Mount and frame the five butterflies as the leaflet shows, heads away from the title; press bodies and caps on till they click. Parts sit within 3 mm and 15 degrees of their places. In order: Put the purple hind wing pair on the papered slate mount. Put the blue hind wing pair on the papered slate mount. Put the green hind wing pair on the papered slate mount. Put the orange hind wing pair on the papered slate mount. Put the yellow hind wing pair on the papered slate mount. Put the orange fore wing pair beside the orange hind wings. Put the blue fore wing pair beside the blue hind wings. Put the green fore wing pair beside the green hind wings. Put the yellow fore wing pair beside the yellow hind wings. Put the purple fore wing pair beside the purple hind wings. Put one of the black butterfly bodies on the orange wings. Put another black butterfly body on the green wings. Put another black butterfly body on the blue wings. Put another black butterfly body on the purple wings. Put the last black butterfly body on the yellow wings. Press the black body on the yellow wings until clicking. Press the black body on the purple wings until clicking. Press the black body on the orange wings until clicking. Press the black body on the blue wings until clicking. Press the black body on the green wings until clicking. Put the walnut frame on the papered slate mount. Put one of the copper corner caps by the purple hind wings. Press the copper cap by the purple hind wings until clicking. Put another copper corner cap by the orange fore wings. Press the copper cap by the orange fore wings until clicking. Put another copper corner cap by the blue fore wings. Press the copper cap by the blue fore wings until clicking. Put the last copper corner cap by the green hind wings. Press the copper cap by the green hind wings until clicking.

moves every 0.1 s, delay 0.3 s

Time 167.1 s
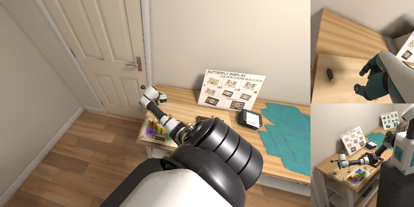C549 R505663395500600500569500572011t515528625i515566626m506543574r490540566l479539559e526623307 E454549

B547531471
B544530472
B543529473
B537526477
B532522481
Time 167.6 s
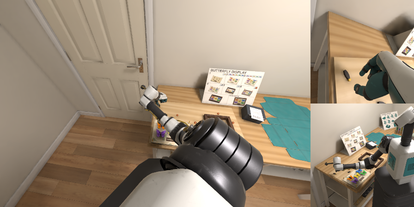C549 R507663395501600500569500572011t515528625i515566626m506543574r490540566l479539559e530623307 E454549

B524516485
B515510491
B506505496
hold
hold
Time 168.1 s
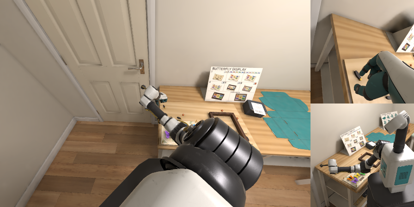C549 R508663395501600499569500572011t515528625i515566626m506543574r490540566l479539559e532623307 E454549

hold
hold
hold
hold
hold
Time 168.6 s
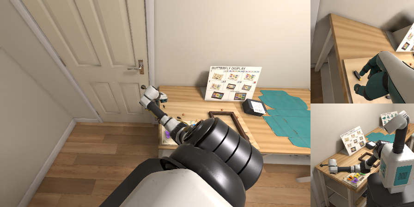C549 R507663395500600500569500572011t515528625i515566626m506543574r490540566l479539559e529623307 E454549

hold
R503498501500504500500
R506498503501509500500
R509498505501515500500
R512499506500519500500
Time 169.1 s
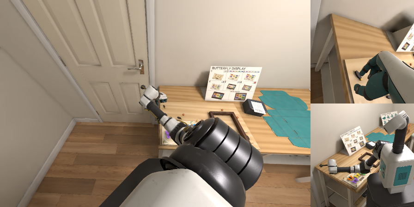C549 R507663395500600499569500572011t515528625i515566626m506543574r490540566l479539559e529623307 E454549

R514500506500521500500
R514502505500520500500
R512507503500517500500
R510509501500513500500
R506506499500508500500
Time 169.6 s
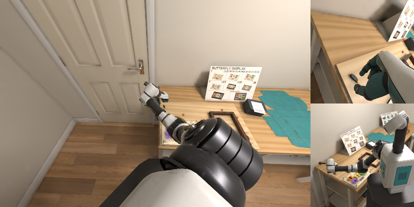C549 R512664398500600500586500551011t515528625i515566626m506543574r490540566l479539559e526620312 E454549

hold
hold
R502506499
R504513499501500499500
R504517498
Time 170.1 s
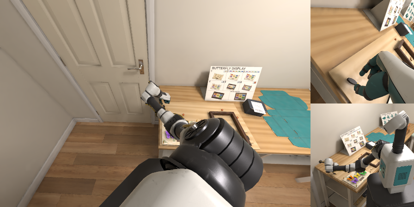C549 R516667399500600500594500533011t515528625i515566626m506543574r490540566l479539559e523617315 E454549

R501516498
R500514498
R499510499
R500506499
R500504499
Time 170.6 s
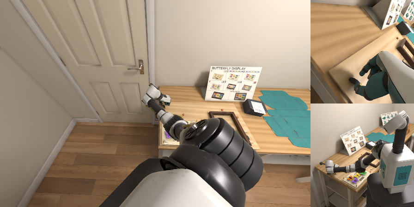C549 R517674399501600500594499533011t515528625i515566626m506543574r490540566l479539559e522618314 E454549

hold
hold
hold
Rt501506500i501494500
hold
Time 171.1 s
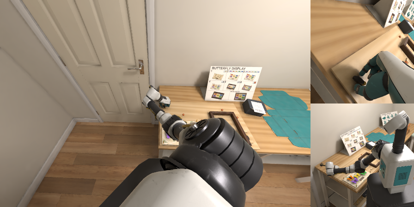C549 R517678399501600500594499533011t515529625i515566626m506543574r490540566l479539559e520618315 E454549

R500499498i501493500
Rt500506499i501492499
Rt500505499i501492499
Rt500505500i501492499
Rt500503499i500493498
Rt500507497i501489496m500500497r500500497l500500498
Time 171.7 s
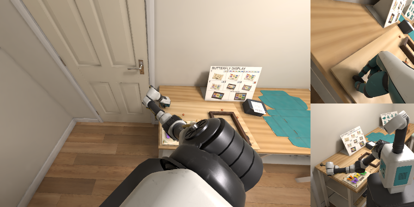C549 R517678399501600501594499533002t515535625i516561626m506543574r490540566l479539559e520618314 E454549

Rt501509497l501500497
Rt501511497i502489497m500500497r500500497
Rm500500497r500500497l501501497
Rm500500497
R500499499m500500497r500500497l500500498
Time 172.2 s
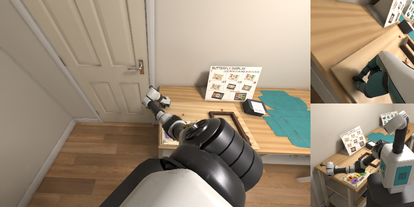C549 R517678399501600500594499533000t515535624i516558626m506544572r490540564l479539558e520618314 E454549

Rm500500497r500501497l500500498
hold
Rm500500497r500501497l500501498
hold
R500497499m500500497r500501498l500501498
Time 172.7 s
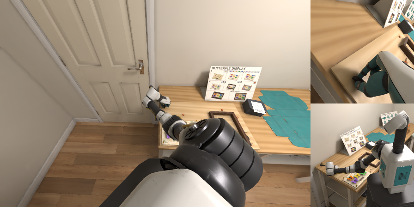C549 R517678399501600500594499533000t515535625i516558626m506544568r490540560l479540554e520618314 E454549

R500495499
R500490499
R500486499t502510497m500501499r500501499
R500481499
R500477499
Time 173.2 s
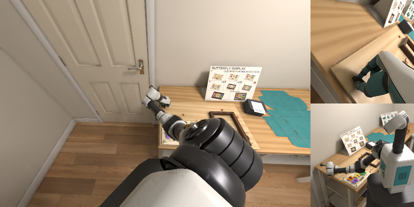C549 R517677399501600500594499533000t515535625i516558626m506544564r490542556l478541551e521618314 E454549

R500474499
R500473499
R500479499
R500488498
hold
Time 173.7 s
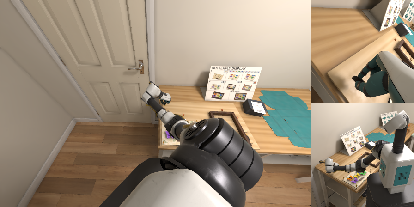C549 R517667399501600501594499533001t516535625i516558626m506545563r490542556l478541551e524618315 E454549

R500498499
hold
hold
B499501493
B498502481
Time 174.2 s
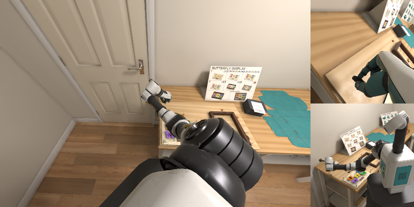C549 R517663399501600500594499533001t516535625i516558626m506545563r490542556l478541551e525617315 E454549

B496504468
B494505456
B493506446
B492507437
B492509430
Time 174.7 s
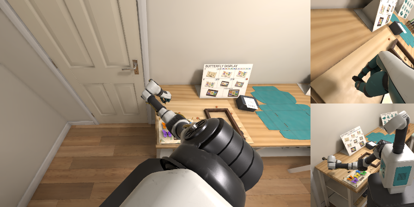C549 R517663398501600500594499533001t516535625i516558626m506545563r490542556l478541551e524617315 E454549

B491509426
B491509423
B491509424
B491509426
B492508433
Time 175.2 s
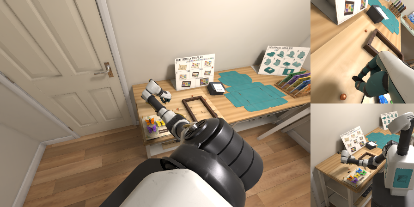C549 R517663399501600500594499533001t516535625i516557626m506545563r490542556l478541551e522617316 E454549

B492507440
B493506450
B495505461
B497503474
B499501488
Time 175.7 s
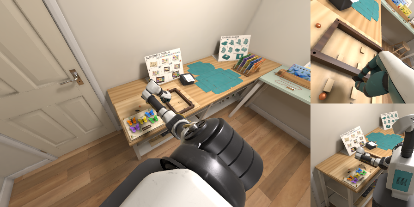C549 R517663399500600500594499533001t516535625i516557626m506545563r490542556l478541551e523617316 E454549

hold
hold
hold
hold
hold
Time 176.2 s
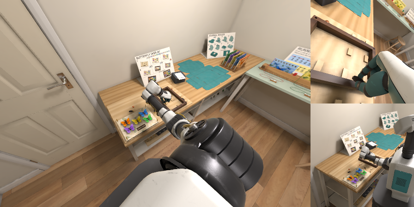C549 R517663399500600500594499533001t516535625i516557626m506545563r490542556l478541551e525617315 E454549

hold
hold
R497497499499495500500
R494496499499488501500
R491494499498481501500
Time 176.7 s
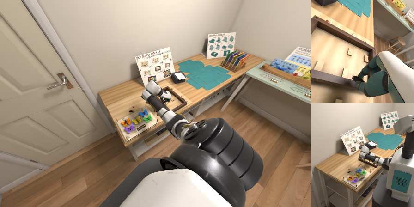C549 R517663399501600500594499533001t516535625i516557626m506545563r490542556l478541551e525617315 E454549

R489493498498476502500
R487492498497473502500
R486493497497472502500
R485493497498472501500
R485493496498473501500
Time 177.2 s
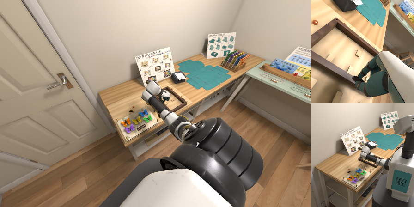C549 R513661399499600497581502559001t516535625i516557626m506545563r490542556l478541551e528619313 E454549

R486492496498473501500
R486492496498473502500
R485492495498472502500
R485492495498472501500
R485493494498473501500
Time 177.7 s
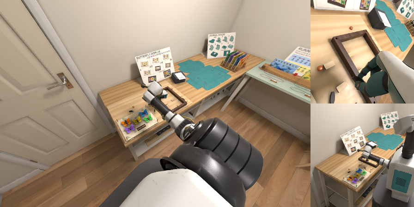C549 R506658397500600492543507590001t516535625i516557626m506545563r490542556l478541551e536620310 E454549

R485493493498473501500
R485493492499473501500
R485493492499473501500
R486493491499472501500
R486494490498472501500
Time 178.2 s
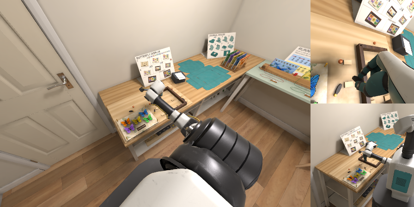C549 R498655394503599489495511599001t516535625i516557626m506545563r490542556l478541551e543619310 E454549

R487494490499473501500
R487494490499473501500
R488495489499472501500
R488495488499472501500
R488495487499472501500
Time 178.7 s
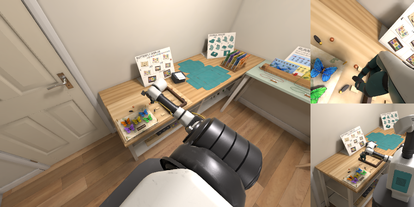C549 R491653390508599490448512585001t516535625i516557626m506545563r490542556l478541551e548616312 E454549

R489496487499473502500
R490498486499473502500
R492500485499473502500
R493501485499473502500
R494502485500472503500
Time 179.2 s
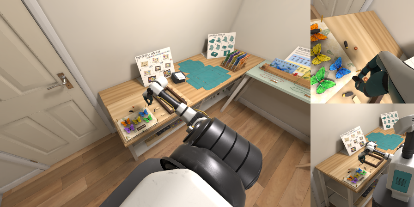C549 R486652384510599493414512549001t516535625i516557626m506545563r490542556l478541551e551612315 E454549

R495505483500472503500
R495507482500473503500
R496510482499473503500
R498514482499473503500
R500519481500473504500
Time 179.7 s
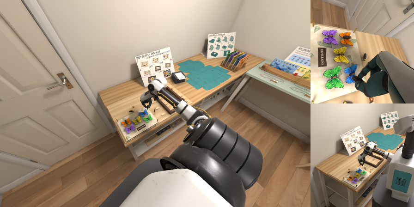C549 R482654377508600497400509502001t516535625i516557626m506545563r490542556l478541551e550611316 E454549

R501524480500473504500
R502523482500477504500
R501519486500483503500
R501511492500490502500
hold
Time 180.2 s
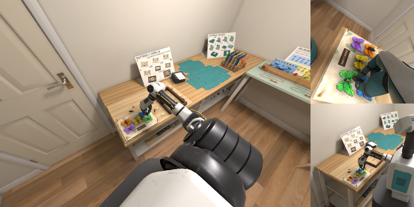C549 R482664367503600500410502456001t516535625i516557626m506545563r490542556l478541551e545614315 E454549

hold
hold
R502500501501501501500
R504501502502501502500
hold
R501499499
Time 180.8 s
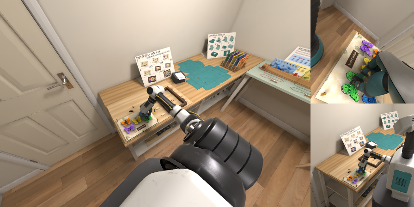C549 R482668365500600500416500446001t516535625i516557626m506545563r490542556l478541551e543616314 E454549

hold
hold
hold
R500500499500500501500
R500501499499500501500
R500501499
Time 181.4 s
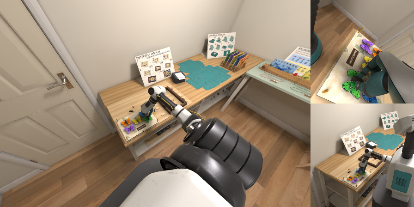C549 R483669366498600501416499446001t516535625i516557626m506545563r490542556l478541551e545615314 E454549

R499501499
R499501499
R499502499
hold
hold
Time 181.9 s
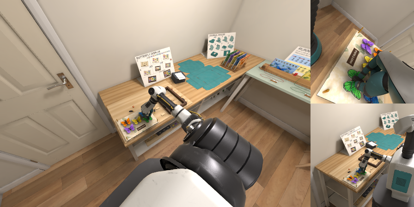C549 R483670366497600500416498446001t516535625i516557626m506545563r490542556l478541551e544615314 E454549

hold
Rt501505498i500495498
Rt500499500i500499500
Rt500498500i500502500
Rt500496500i500504500
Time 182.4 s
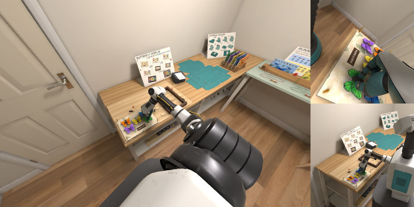C549 R483671366497600500416498446001t516535625i516557626m506545563r490542556l478541551e544615314 E454549

Rt500491500i499511499m500500502r500499502l500499501
Rt500491500i499510499m500500504r500497503l501497503
Rt499496499i499506499m500499504r500498506l501498505
Ri500501500m500499507r500499504
Rt500501500i500499500m500500504r500500503l500500502
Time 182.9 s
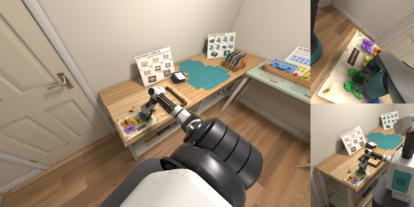C549 R483671366497600500416498446011t515528625i516565626m506545564r490542557l478541552e544615314 E454549

Rt500501500m500501504r500500502l500500502
Rm500500502r500500502
Ri500499500m500500502r500500502
Rm500500502r500500502l500500502
R500498499i500499500m500500502r500500503
R500496499t500505499i500494499m500500501r500500501
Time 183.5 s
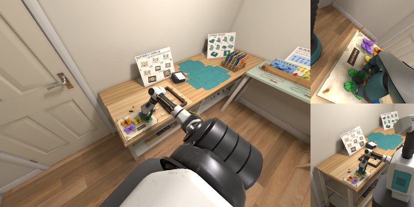C549 R483671366497600500416498446014t515527624i515568626m506544572r490540563l478539557e544615314 E454549

R500493499t500499500i500499500m500500501r500500501
R500490499t501506499i501493498m500500499r500500499
R500488499t500499500i500501500m500500501r500500501
R500488499
R500488500500501500500t500498501
R503486507500506500500
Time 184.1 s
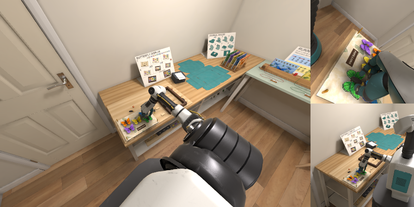C549 R483668366497600501416498446008t515530624i516562625m507544573r490540565l478539559e545615314 E454549

R507484516499511499500
R513486527499517498500
R517491534499521498500
R520500535500524499500
R520507533500524499500
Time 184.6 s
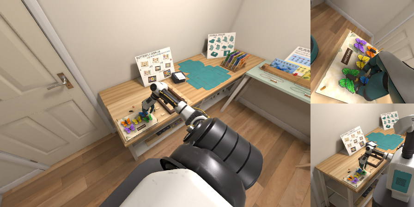C549 R485662370498600500410498456011t515528624i516565625m507544574r490540566l478539559e548612317 E454549

R517514524501519499500
R512516515501514500500
R507512506501508500500
hold
hold
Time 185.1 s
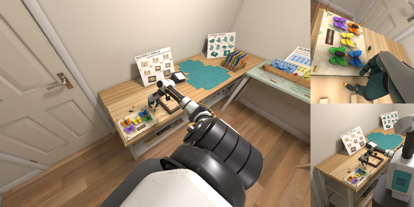C549 R495665386500600499400500492011t515528624i516565625m507544574r490540566l478539559e552606320 E454549

hold
hold
R499505498500501500500
R499512498500502500500
R499516498
R500516499
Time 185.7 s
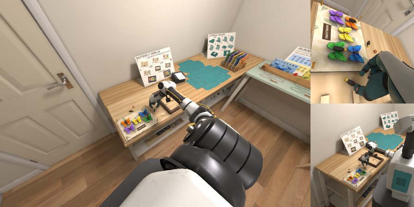C549 R496667388500600500400500497011t515528624i516565625m507544574r490540566l478539559e553607320 E454549

R499514499
R500510499
R500506499
R500504499
hold
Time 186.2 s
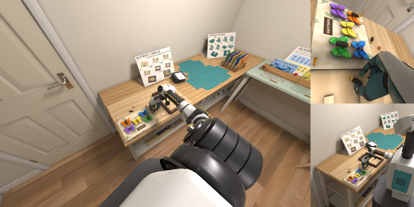C549 R496675387500600500400500498011t515528624i516565625m507544574r490540566l478539559e549610318 E454549

hold
hold
Rt500506500i500496500
hold
hold
Rt499506499i500496500
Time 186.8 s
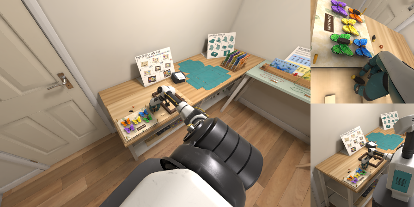C549 R496678387500600500400500498011t515528624i516565625m507544574r490540566l478539559e547611318 E454549

Rt499506499i500496500
R499499499t500505500
Rt500501499i500498499
Rt501505498i501495498m500500498r500501498l501500499
Rt501508497i501492497m500500497r500500497l501501497
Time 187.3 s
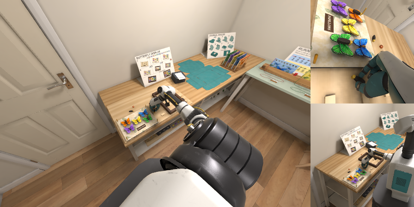C549 R496678387500600500400500498001t515535624i516560626m507544574r490540566l478539559e547611318 E454549

hold
Rm500500497r500500497
Rm500500497r500500497l500500498
Rm500500497l500500498
Rm500500497r500500497l500501498
hold
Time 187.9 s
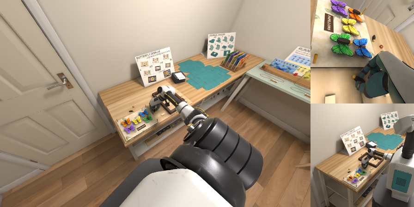C549 R496678387500600500400500498000t515536624i516559625m507544571r490540563l479540556e547611318 E454549

Rm500500497r500500497l500501498
R500496499
R500492499m500500497r499501498l500501498
R500488499
R499485499t502507498m500500497l500501499
R499483498m500501498r500501499l500500499
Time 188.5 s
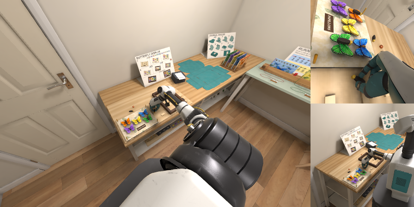C549 R496678387500600500400500498001t515536624i516559625m507544566r491540558l479541553e547611318 E454549

R499483499500501499500
R498484500499507498500
R496485502497513497500t500507498r500502499
R494484503496519496500
R492483505496524496500
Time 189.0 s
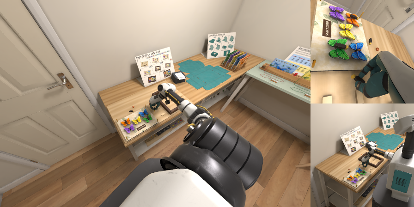C549 R496671387500600500400500499001t516536624i516559625m507545563r490542557l478542551e551609319 E454549

R491484505497527496500
R490486504497527496500
R489488504498527497500
R489490504498528497500
R489493504499528498500
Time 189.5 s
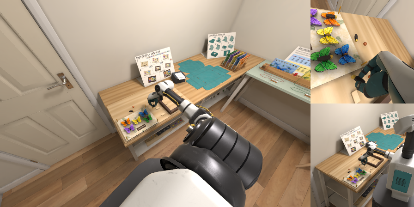C549 R493664390505600493406508533001t515536624i516559625m507545563r490543556l478542551e552609317 E454549

R489494503500527498500
R490495501501527498500
R490495500501528498500
R491496498501528498500
R492497497501528499500
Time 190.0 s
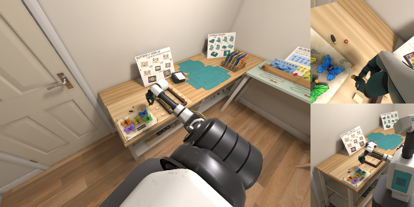C549 R488660392505599487433513573001t515536624i516559625m507545563r490543556l478542551e546615314 E454549

R492497496501527499500
R492497495502527498500
R492497493502528498500
R493498492502527498500
R493499491502527498500
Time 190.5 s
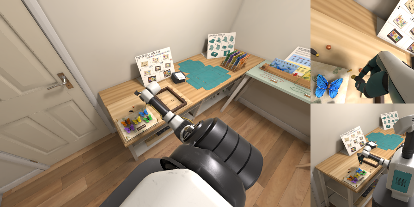C549 R484658391500599487476513596001t515536624i516559625m507545563r490543556l478542551e534621308 E454549

R493501490502527498500
R492501488502528498500
R492503487502528498500
R492506487503527498500
R492509487503527497500
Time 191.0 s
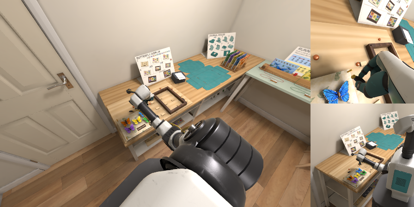C549 R480658388497600491525509596001t515536624i516559625m507545563r490543556l478542551e519625302 E454549

R492513487503527497500
R492515488503526497500
R494516488503523498500
R496512491502517498500
R498506494501509499500
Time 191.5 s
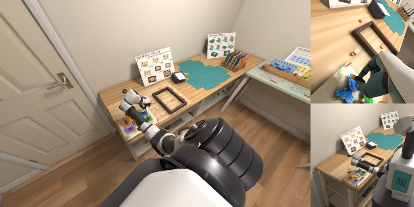C549 R476663382498600497568503573001t515536624i516559625m507545563r490543556l478542551e504624298 E454549

R499501498
hold
R501498499500500500500
hold
R500499498500502500500
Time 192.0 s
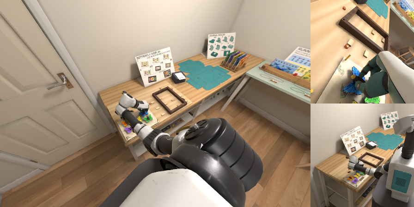C549 R474669379500600500584499554001t515536624i516559625m507545563r490543556l478542551e498622298 E454549

R500501498500505501500
R500502498500506502500
R501501498
R500501499
R500502499
